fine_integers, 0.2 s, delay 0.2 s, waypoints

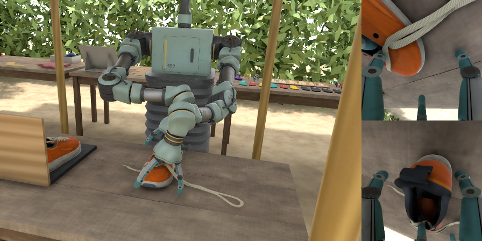R 417 -19 47, 5 -29 -95, 52 83 -22, 142, tips 0 -82 146, 71 41 147, -72 41 146. L 604 7 40, -4 -29 -96, 18 94 -29, 142, tips 0 82 147, 71 -42 146, -71 -41 147. Base. Camera 1448 172 535, -94 -11 -32, -13 99 5
41666,-1865,4712,7881,28780,-4096,14210,0,-8233,14615,7083,4091,14691,-7152,4088,14635,60388,671,3951,-2872,-30798,4660,14210,0,8249,14700,7136,-4160,14647,-7141,-4091,14659,0,0,0

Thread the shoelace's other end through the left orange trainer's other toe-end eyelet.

42288,-1984,4512,8006,28829,-4043,14210,0,-8223,14620,7079,4079,14698,-6893,4011,14734,60388,671,3751,-2870,-30817,4643,14210,0,8256,14671,6909,-3937,14756,-7120,-4102,14683,-3,1,-1
